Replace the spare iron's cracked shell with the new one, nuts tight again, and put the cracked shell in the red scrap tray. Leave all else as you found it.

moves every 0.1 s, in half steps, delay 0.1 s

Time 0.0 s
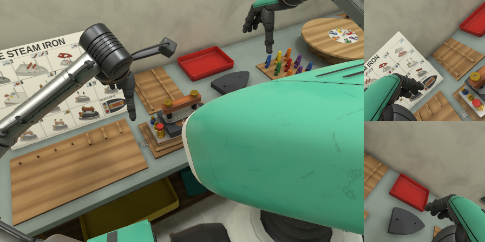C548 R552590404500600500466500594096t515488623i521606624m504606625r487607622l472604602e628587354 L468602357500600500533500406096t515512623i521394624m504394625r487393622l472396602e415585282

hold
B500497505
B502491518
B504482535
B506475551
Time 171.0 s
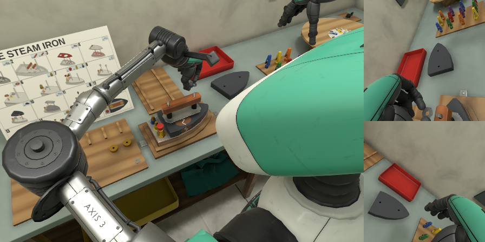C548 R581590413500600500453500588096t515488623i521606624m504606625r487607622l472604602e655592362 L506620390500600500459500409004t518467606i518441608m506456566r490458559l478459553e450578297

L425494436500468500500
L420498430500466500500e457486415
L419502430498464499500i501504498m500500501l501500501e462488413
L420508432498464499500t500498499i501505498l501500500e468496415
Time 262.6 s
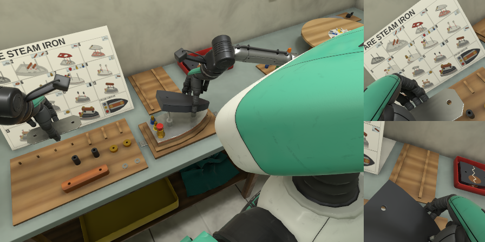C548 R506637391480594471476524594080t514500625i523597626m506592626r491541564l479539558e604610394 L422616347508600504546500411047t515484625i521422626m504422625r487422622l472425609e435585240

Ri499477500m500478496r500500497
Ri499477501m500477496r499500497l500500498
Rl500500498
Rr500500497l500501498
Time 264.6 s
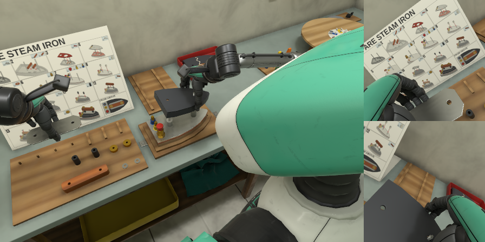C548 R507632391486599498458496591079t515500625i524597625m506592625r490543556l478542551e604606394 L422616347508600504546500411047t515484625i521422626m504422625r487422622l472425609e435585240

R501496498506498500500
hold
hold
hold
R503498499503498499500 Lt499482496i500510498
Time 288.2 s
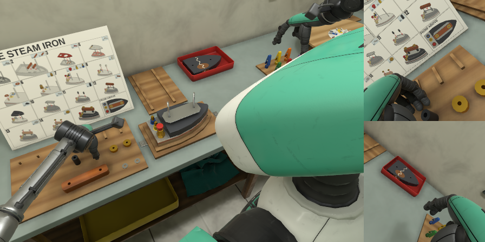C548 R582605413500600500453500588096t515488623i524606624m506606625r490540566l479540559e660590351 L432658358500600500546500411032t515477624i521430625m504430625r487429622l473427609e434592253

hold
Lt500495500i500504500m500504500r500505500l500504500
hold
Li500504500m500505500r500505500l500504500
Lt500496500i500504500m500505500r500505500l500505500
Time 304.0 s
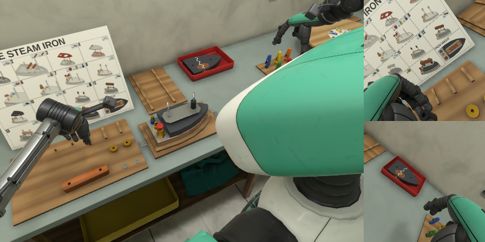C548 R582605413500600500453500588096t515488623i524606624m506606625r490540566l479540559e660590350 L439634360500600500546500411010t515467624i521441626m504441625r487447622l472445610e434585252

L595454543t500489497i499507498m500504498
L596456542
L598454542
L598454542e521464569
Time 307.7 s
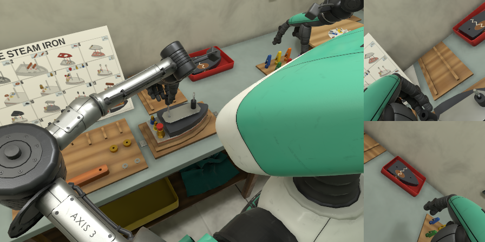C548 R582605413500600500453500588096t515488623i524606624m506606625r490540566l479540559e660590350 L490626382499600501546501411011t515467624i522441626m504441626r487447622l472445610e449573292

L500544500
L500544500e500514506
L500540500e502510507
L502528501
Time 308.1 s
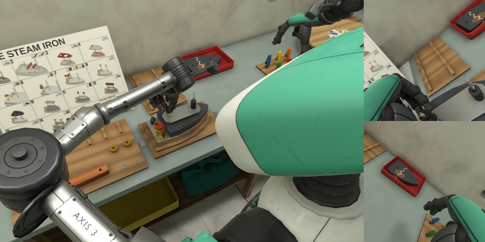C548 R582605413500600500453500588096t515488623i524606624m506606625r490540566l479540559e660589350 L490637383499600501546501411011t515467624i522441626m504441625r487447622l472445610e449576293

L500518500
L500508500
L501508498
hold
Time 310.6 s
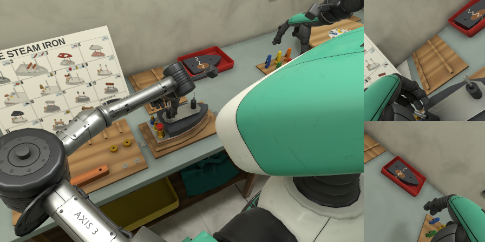C548 R582605413500600500453500588096t515488623i524606624m506606625r490540566l479540559e660590350 L490633383499600501546501411035t515478625i521428626m504428626r487428622l473426610e449575293

L480426485
L458444469t500501500i500499500m500499500r500499500l500499500
L437476451
L423500440r500498500l500498500e460510421
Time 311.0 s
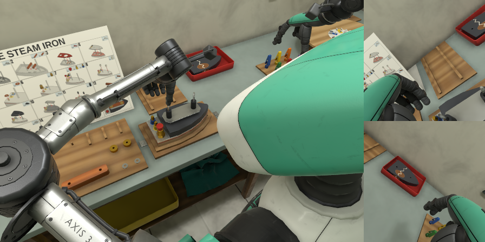C548 R582606413500600500453500588096t515488623i524606624m506606625r490540566l479540559e661589350 L485620378499600501546501411036t515479625i521428626m504428626r487428622l473426610e445571284

L418522438e460518414
L420532438t500501500i500499500m500499500e464528414
L422538439e471530414
L422542437498498499500t500502500i500498500m500498500r500499500l500499500e477532414
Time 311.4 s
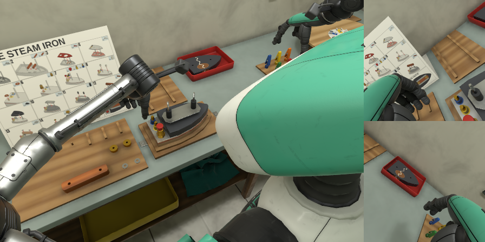C548 R582605413500600500453500588096t515488623i524606624m506606625r490540566l479540559e660590350 L468625366499600501546502411037t515479625i521427626m504427626r487426622l473424610e437576265

L422540439
L422542439r500499500l500498500
L423540440t500501500
L423540440t500501500i500499500m500499500r500499500
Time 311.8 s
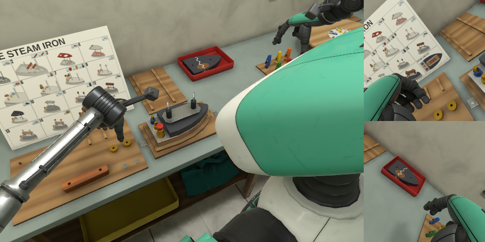C548 R582605413500600500453500588096t515488623i524606624m506606625r490540566l479540559e660590350 L452633353500600501547501412040t515481625i521425626m504425626r487425622l473423610e435584248

L422540439
L423542440t500501500r500499500l500499499
L434544447498500499500e513518445
L449548459
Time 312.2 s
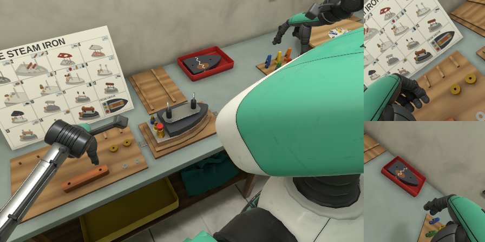C548 R582605413500600500453500588096t515488623i524606624m506606625r490540566l479540559e660590350 L436642341500600501547501412042t515482625i521424626m504424626r487424622l473422609e437590233

L470548477
L489548490
L498528499
hold
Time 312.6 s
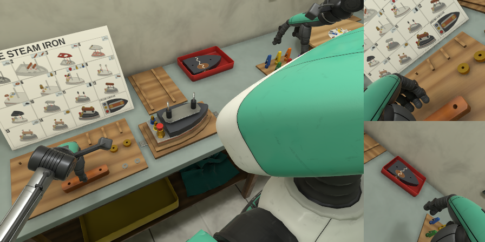C548 R582606413500600500453500588096t515488623i524606624m506606625r490540566l479540559e660590350 L431652337500600500547500411042t515482625i521424626m504424626r487424622l473421609e437592230

hold
hold
L501518498500496500500
L501534498499492502500
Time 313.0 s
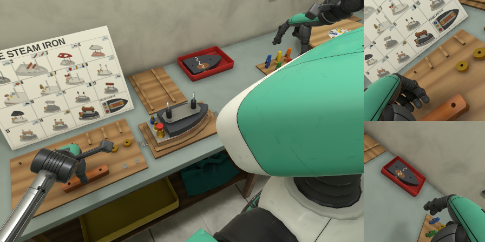C548 R582605413500600500453500588096t515488623i524606624m506606625r490540566l479540559e660590350 L431653337500600500548500412042t515482625i521424626m504424626r487424622l473421609e437592230

L501536498
L500524500
L500514500
hold
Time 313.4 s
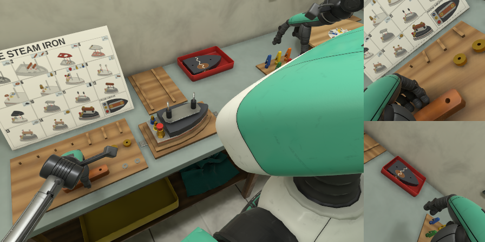C548 R582605413500600500453500588096t515488623i524606624m506606625r490540566l479540559e660590350 L431659336499600500550500413042t515482625i521424626m504424626r487424622l473421609e437594231

hold
Lt500497500i500504500m500504500r500503500l500504500
Lt500491500i500509500m500509500r500509500l500510500
Lt500487500i500513500m500513500r500512500l500513500
Lt500488500i500509500m500511500r500512500l500511500
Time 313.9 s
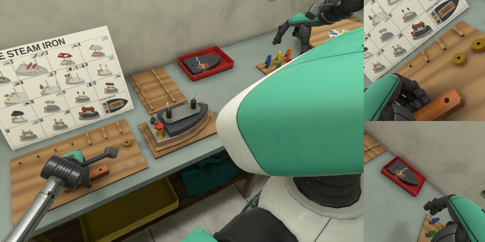C548 R582605413500600500453500588096t515488623i524606624m506606625r490540566l479540559e660590350 L431659337499600500550500413027t515474625i521432626m504432626r487432622l473430609e437594231

Lt500499500i500507500m500501500r500506500l500505500
Lt501489497i499506498m501502498r501502499l500504500
Lt502478492i499510496m501505497r501504499
Lt503469488i499514494m501508496r501504499
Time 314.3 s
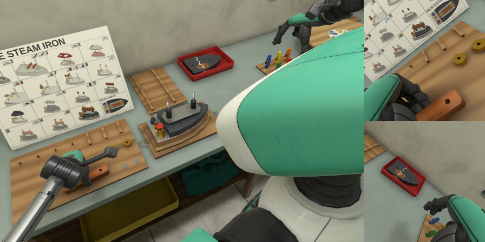C548 R582605413500600500453500588096t515488623i524606624m506606625r490540566l479540559e660590350 L431659337499600500550500413024t515474625i521435626m504435625r487436622l473437609e437594231

Lr500504499
Lt502472490i499518495m500509497r500505498l500502500
Lt501473490i499518494
hold
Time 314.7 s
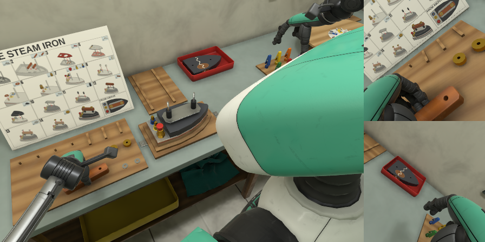C548 R582605413500600500453500588096t515488623i524606624m506606625r490540566l479540559e660590350 L431659336499600500550500413022t516472624i521434626m504435625r487436622l472439609e437594231

hold
L500476500r501503499
L502452501
L505436504
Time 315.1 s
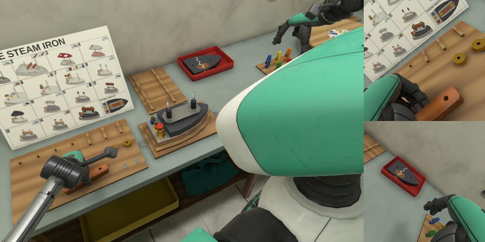C548 R582605413500600500453500588096t515488623i524606624m506606625r490540566l479540559e660590350 L431656337499600500550500413022t516472624i520434626m504435625r487437622l472440609e437593231

L512434508
L532434524t499472489e494474523
L555438542
L570442554
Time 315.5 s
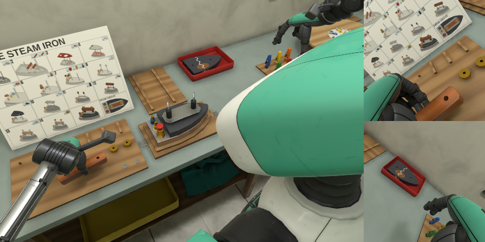C548 R582605413500600500453500588096t515488623i524606624m506606625r490540566l479540559e660590350 L435643340499600500550501413022t516472624i520435626m504435625r488436622l472440609e436588235

L577446558
L581446560501502498500e495464581
L581446560e501460583
L579446559e507458583
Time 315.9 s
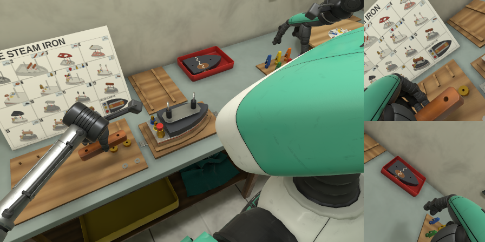C548 R582605413500600500453500588096t515488623i524606624m506606625r490540566l479540559e660590350 L453631353500600500549500413022t515472624i520435626m504435625r488436622l472440609e435581251

L579448559e515458586
L583452560500502500500e521460588
L585460561e526466589
L588472564e533474594
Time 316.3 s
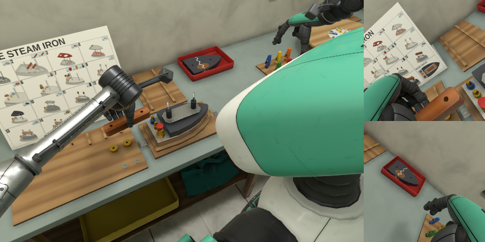C548 R582606413500600500453500588096t515488623i524606624m506606625r490540566l479540559e660590350 L468622364499600499549500413022t515472624i520435626m504435625r488436622l472440609e439573270

L590484565503502499500e539476590
L590496565
L589496567
L584500563500502500500
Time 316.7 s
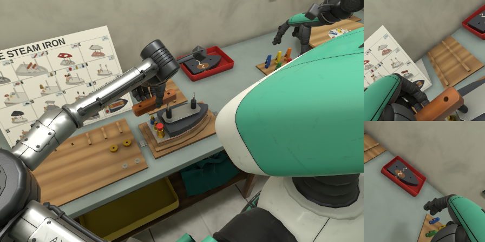C548 R582605413500600500453500588096t515488623i524606624m506606625r490540566l479540559e660590350 L486619377500600500548500412022t515472624i520435626m504435625r488436622l472440609e448569289

L574504555e554492570
L549516536e537500547
L526526517t499472490r500503499e516508522
L507520505
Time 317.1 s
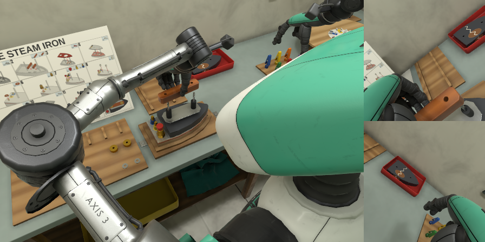C548 R582605413500600500453500588096t515488623i524606624m506606625r490540566l479540559e661589350 L500621387499600499547500412022t515472624i520435626m504435625r488436622l472440609e456569299

hold
hold
hold
L501506498499502502500
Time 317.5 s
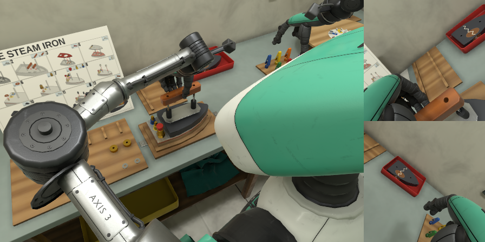C548 R582605413500600500453500588096t515488623i524606624m506606625r490540566l479540559e660590350 L500623388500600500547500412022t514472624i520435625m504435625r487436622l472440609e456570300

L500514500497502503500
L499518502495502502500
L499518502495502502500
L497518501495504502500
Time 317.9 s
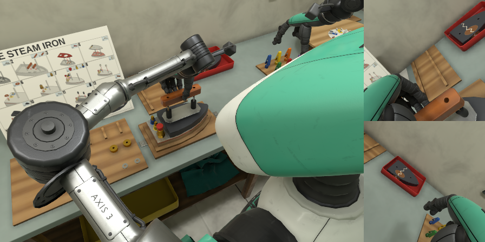C548 R582605413500600500453500588096t515488623i524606624m506606625r490540566l479540559e660590350 L500626388498600498546499411022t514472624i520435625m504435625r487436622l473440609e457571301

L497520501495504502500
L496520501
L494520500
L492518497i500516495m500507498l499499501
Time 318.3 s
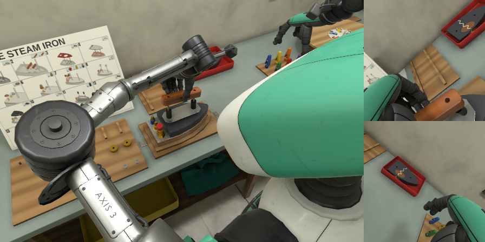C548 R582605413500600500453499588096t515488623i524606624m506606625r490540566l479540559e660590350 L500627388496600496544498410022t514472624i520435625m504436625r487436621l473440608e458571302

L493518495
L495518496
L497516497i500516495l500503499
L499516497
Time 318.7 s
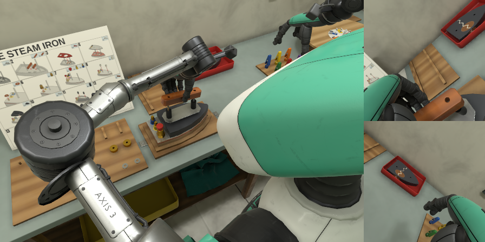C548 R582605413500600500453500588096t515488623i524606624m506606625r490540566l479540559e660590350 L500627388496600496544498410022t515472624i521435625m504435625r487436621l472438610e457571302

L498516499
L497516501
L497516503
L495516502
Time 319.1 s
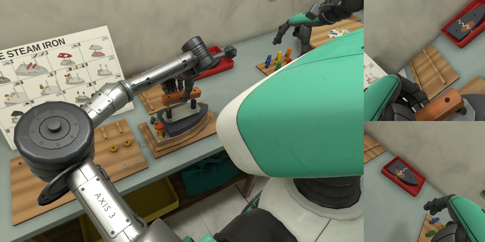C548 R582605413500600500453499588096t515488623i524606624m506606625r490540566l479540559e660590350 L500627388496600496544498410022t514473624i521435625m503436625r487436621l472439609e458572302

L493516502
hold
L492516499
L492518497
L495518496
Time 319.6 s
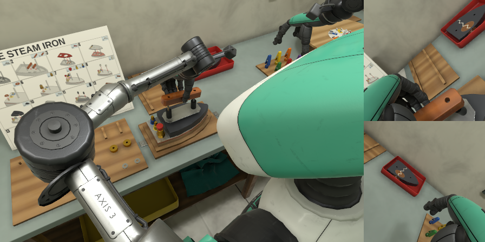C548 R582605413500600500453499588096t515488623i524606624m506606625r490540566l479540559e660590350 L500627388496600496544498410022t514473624i522436625m503436625r487437621l472439609e457572302

hold
L498516495
L499516497i499514495m501506498r500501500l502502500
L500518500
L498520499
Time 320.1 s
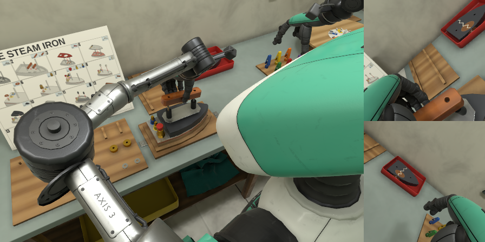C548 R582605413500600500453499588096t515488623i524606624m506606625r490540566l479540559e660590350 L500628388496600496544498410022t514473624i521436625m504436625r487436622l473439609e457572302

L496522499
hold
hold
hold
